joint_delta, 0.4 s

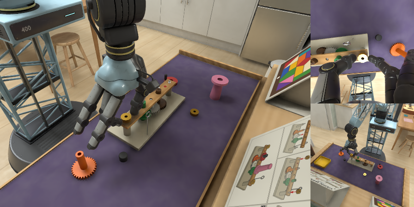R joints -1 37 -20 106 19 40 74, 688 -158 902, 1 1 -100, -24 -97 -1, 32, tips 0 -28 175, 30 121 160, 0 27 178, -30 121 160. Torso joints 491. Camera 934 -464 1277, -35 67 -65, 87 49 4

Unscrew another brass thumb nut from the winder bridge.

R447514429501567513731496i500503497m500498500r500504497
